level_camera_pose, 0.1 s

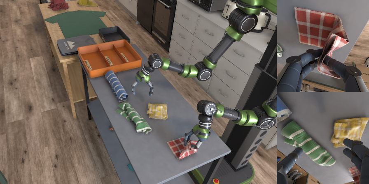R 76 952 1089, 3 98 -18, 100 -2 2, 88, tips 0 -53 146, 12 52 147, -12 52 146. L 321 989 727, -41 91 -1, 42 17 -89, 0, tips 0 4 142, 12 -5 144, -12 -6 145. Base. Camera 1083, 4 65 76, 100 -5 0
R519738522503598482600498502088t500500500i500500500m500500500 L580747432459591499542517411000t500500500i500500500m500500500 B500500500

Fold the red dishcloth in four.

L580748433462592494543512410000t500479486i500518490m500520489
